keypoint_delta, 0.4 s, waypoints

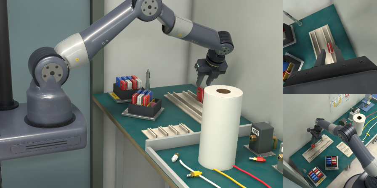R 263 578 1747, -17 84 51, 95 1 31, 31. Base. Camera 677, 1 34 94, 100 -3 0

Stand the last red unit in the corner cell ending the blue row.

R497516507507499502494499499 B500500500
